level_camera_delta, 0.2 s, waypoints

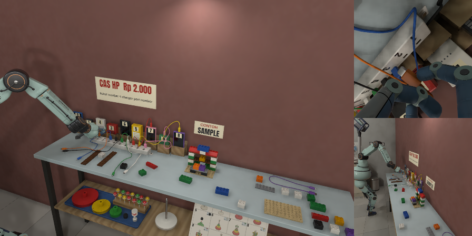R -462 746 1440, 24 60 76, 0 -78 62, 22, tips 0 27 97, 15 6 131, -13 5 132. Base. Camera 829, 1 39 92, 100 -4 0

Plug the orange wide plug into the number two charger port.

R505512508506501498485t500500501i494500498m507500496 B500500500
